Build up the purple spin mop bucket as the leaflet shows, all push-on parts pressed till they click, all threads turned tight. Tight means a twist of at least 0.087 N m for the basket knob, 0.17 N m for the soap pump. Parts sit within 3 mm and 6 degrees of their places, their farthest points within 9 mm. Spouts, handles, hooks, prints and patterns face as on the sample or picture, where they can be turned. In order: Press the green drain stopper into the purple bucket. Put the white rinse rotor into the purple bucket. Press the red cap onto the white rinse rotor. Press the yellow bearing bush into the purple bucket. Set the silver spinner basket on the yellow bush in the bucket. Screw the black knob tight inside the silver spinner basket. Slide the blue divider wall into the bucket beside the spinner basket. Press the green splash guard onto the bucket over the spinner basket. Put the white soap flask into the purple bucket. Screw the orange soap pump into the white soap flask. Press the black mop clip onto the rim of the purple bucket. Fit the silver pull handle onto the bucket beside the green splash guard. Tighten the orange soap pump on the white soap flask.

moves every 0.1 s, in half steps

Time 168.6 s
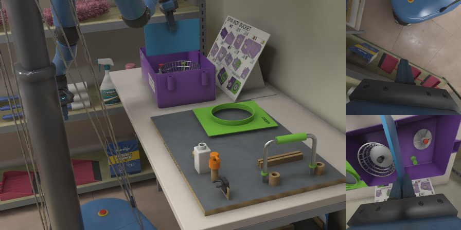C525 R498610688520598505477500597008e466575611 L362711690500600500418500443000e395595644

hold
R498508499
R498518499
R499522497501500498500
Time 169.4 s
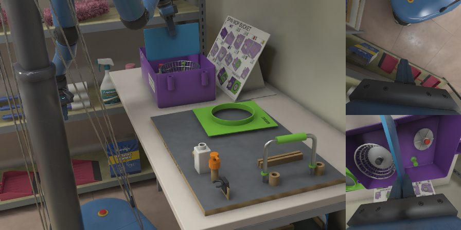C525 R497615688521598505477500597008e466576610 L362711690500600500418500443000e394595644

R503522499
R503518499
R503514499499500502500
hold
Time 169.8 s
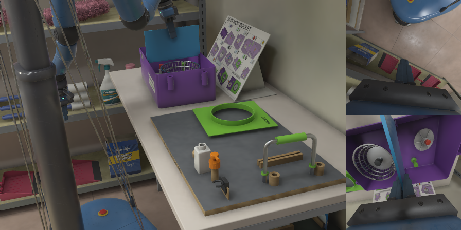C525 R497617688520598505477500597008e466577609 L362711690500600500418500443000e395595644

R501510498
hold
R501520498
R501532498
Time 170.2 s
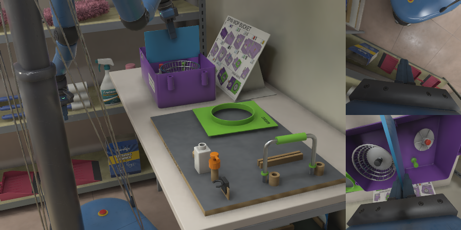C525 R497618688520598505477499597008e466577609 L362711690500600500418500443000e395595644

R501552498
R501570498
R501582498
R501586498
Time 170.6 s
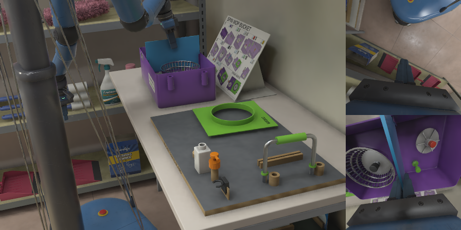C525 R497631688521598505477500597008e465578608 L362711690500600500418500443000e395595644

R501588498
R501586498
R502576496
R502562496
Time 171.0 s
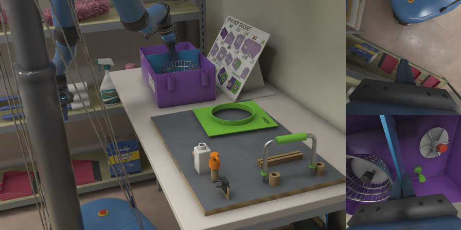C525 R497645688520598505477499597008e466577608 L362711690500600500418500443000e395595644

R501550498
R501540498
R501530498
R502534496
